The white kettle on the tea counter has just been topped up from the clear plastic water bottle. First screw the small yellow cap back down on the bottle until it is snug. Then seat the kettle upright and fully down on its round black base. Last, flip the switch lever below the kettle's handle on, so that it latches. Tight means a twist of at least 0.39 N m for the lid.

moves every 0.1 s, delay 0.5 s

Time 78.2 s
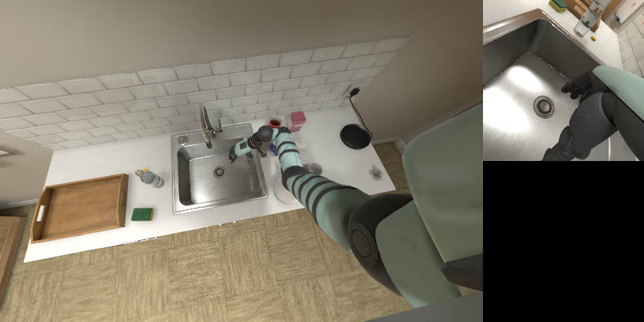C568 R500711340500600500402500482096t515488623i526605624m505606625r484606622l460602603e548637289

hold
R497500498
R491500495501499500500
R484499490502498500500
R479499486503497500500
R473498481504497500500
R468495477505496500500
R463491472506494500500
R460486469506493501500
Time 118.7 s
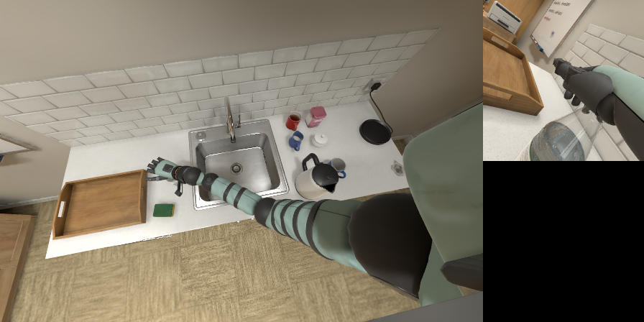C568 R402688310455588516416453527000t565596579i524580605m505584611r486579606l467568591e523642261

R514534498499516500500
R514535499499517500500
R514534499499517500500
R515534500500517500500
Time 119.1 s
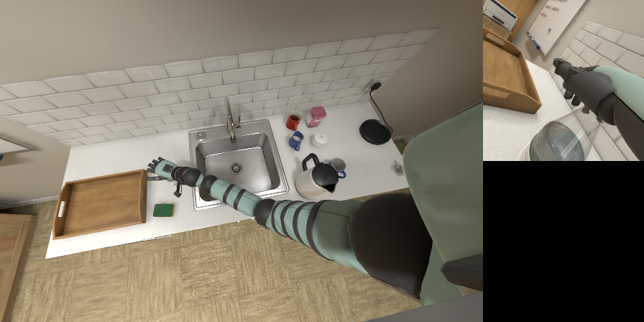C568 R402688310456588518418453531000t565596579i524580605m505584611r486579606l467568591e523642260

R515534501500517500500
R516533501500517499500
R516533500500512499500
R515533499
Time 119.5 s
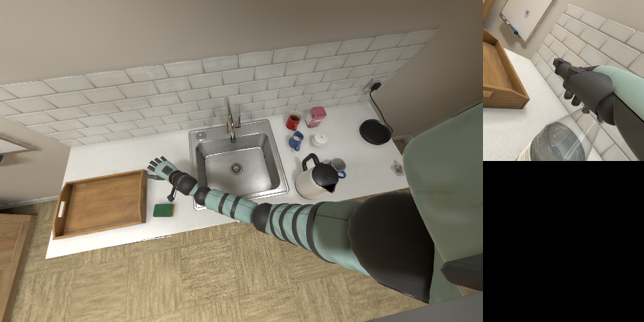C568 R402688312460588526426452547000t565596579i524580605m505584611r486579606l467568591e521642257

hold
hold
R514532500500508500500
R515530502500514500500
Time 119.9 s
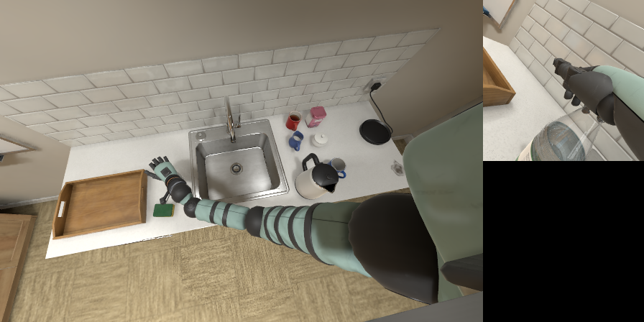C568 R403688313467588534439453563000t565596579i524580605m505584611r486579606l467568591e515640254

R515529502500516500500
R515529502500515499500
R516528501501511499500
hold
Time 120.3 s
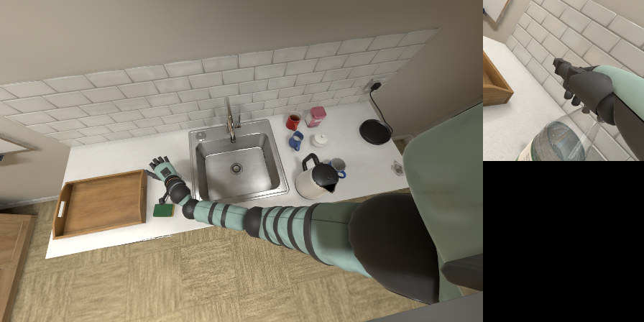C568 R403688313468588535440453565000t565596579i524580605m505584611r486579606l467568591e514640254

hold
hold
R507515500500501500500
R501502500500500500500
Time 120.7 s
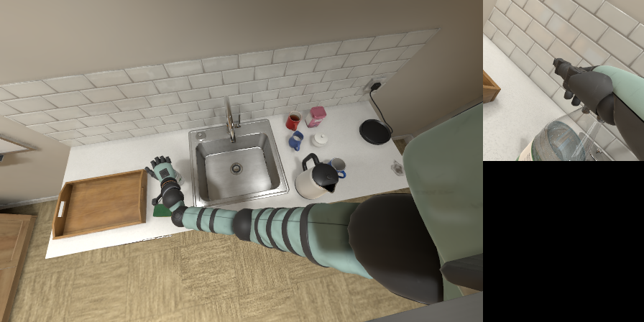C568 R404688314475589539453454575000t565596579i524580605m505584611r486579606l467568591e505636252

R499492501502501502500
R499482501503502503500
R499471500502502503500
R499465499
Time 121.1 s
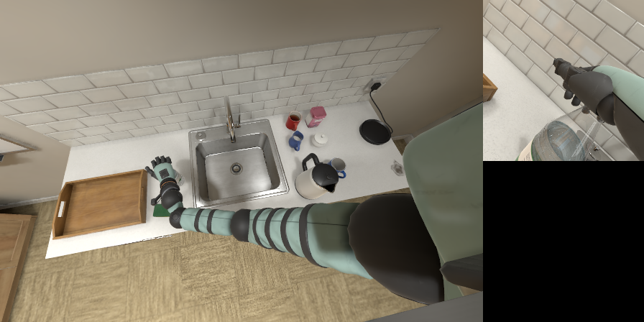C568 R404688314476588540454453576000t565596579i524580605m505584611r486579606l467568591e503635252

R494460501499497503500
R487460503496493506500
R481469505494489509500
R477481504493486510500
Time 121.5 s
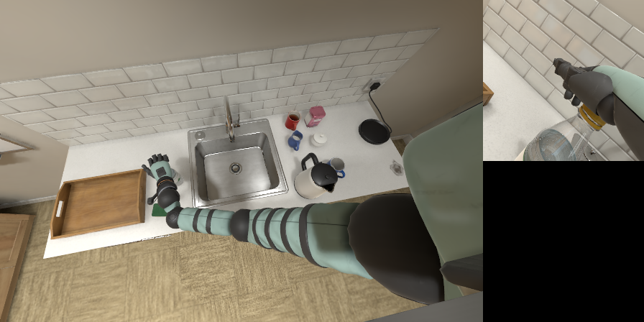C568 R403682314476588541455452575000t565596579i524580605m505584611r486579606l467568591e503635252

R478488504492485510500
R479489503491485509500
R482489502491486508500
R483489501491486508500
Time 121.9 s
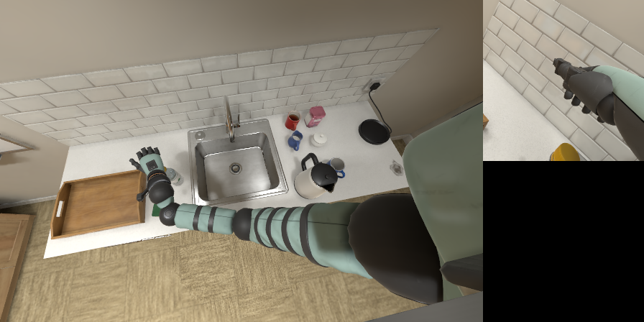C568 R400667315469588537454452575000t565596579i524580605m505584611r486579606l467568591e504636252

R485489500491486508500
R486487500491486508500
R488485499490485507500
R490483498489485506500
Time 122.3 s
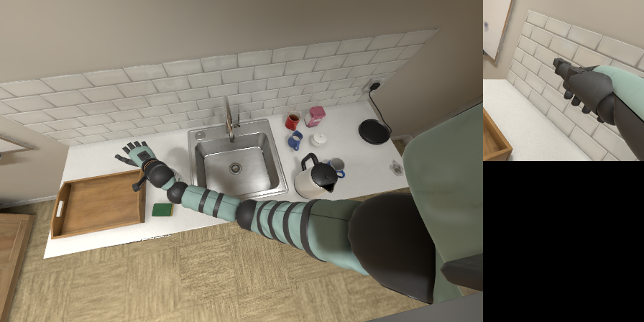C568 R390659316451585518445453569000t565596579i524580605m505584611r486579606l467568591e507636259

R493480498488484506500
R495478497488483506500
R498474496487482505500
R501471494485481504500
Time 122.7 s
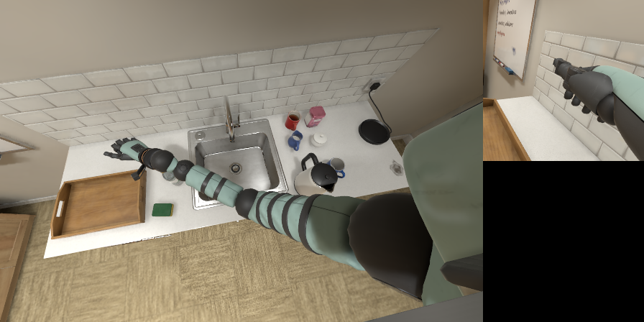C568 R381652315439579494435455561000t565596579i524580605m505584611r486579606l467568591e506634268

R505469494484481503500
R508469492485482502500
R509470492486484501500
R509472493487486501500
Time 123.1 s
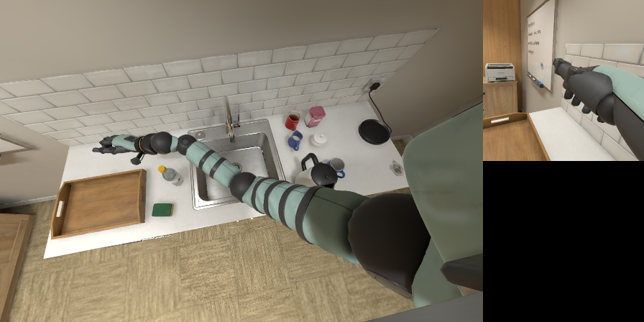C568 R379643312438571466425458551000t565596579i524580605m505584611r486579606l467568591e503628280

R509477493490489500500
R508482494492492500500
R505488496494495500500
R503492497497496500500
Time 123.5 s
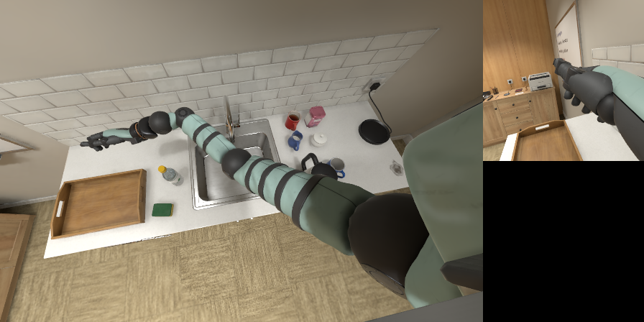C568 R381629308449558437414465537000t565596579i524580605m505584611r486579606l467568591e497615295

hold
hold
hold
hold
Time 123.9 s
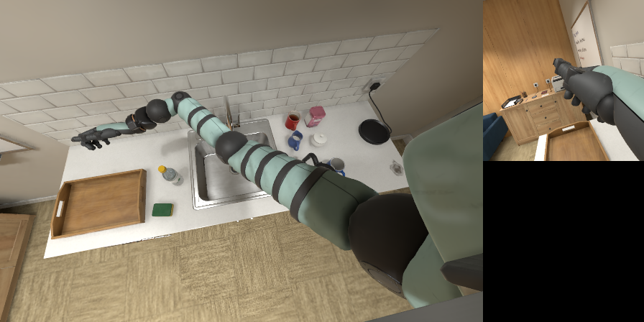C568 R385619305459547422410469529000t565596579i524580605m505584611r486579606l467568591e493604303

hold
Rt509489506i501507503m500503500
Rt516452526i502523507m500515502r499508503l499503503
Rt495412537i503537504m500525501r498521504l496519508
Rt451390524i504540496m500538496r496540500l492540503
Rt441419505m500527494r496540496l490548488
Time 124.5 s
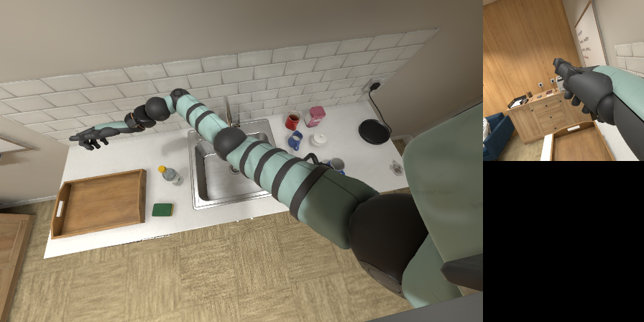C568 R386618304461546420409469527000t565596579i524580605m505584611r486579606l467568591e492601305

Rt456454488i501513494m500521492r497526493l493534482
Rt484479488r499512494
Rt492491493m500506498r499507496l499504495
hold
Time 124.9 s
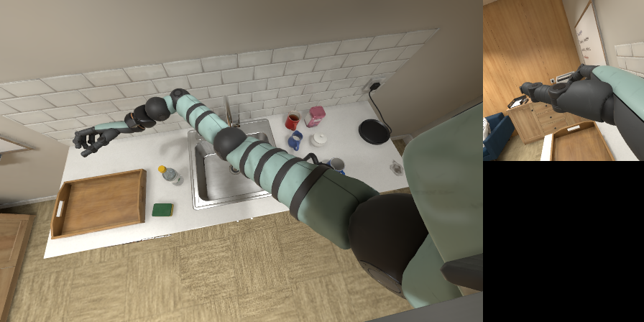C568 R386618304461546420409469527064t573530614i527612612m505605613r485595610l464582599e492601305

B499500500
B496500500
B491500500
B484500500
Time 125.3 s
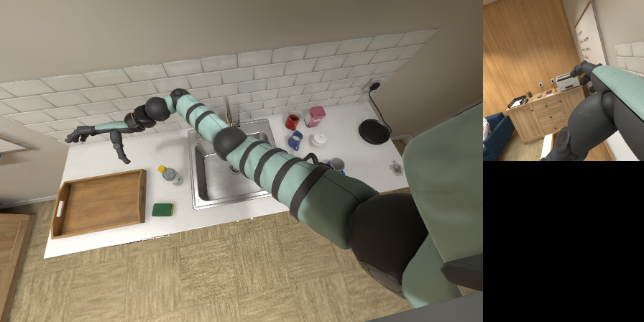C568 R386618304461546420409469527096t520464609i529632605m505632605r481630603l455624582e492601305

B478500500
B473500500
B467500500
B462500500
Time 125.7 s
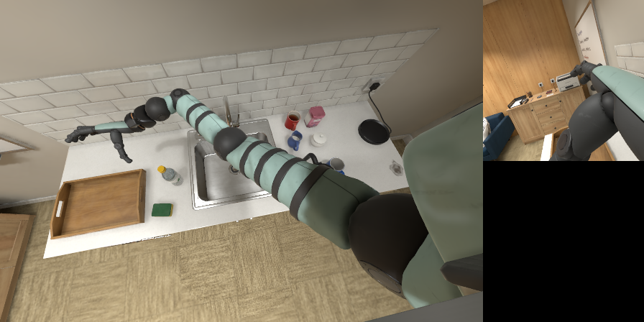C568 R386618304461546420409469527096t516462607i529632604m505634605r481633602l455625581e492601305

B457500500
B452500500
B448500501
B444500501
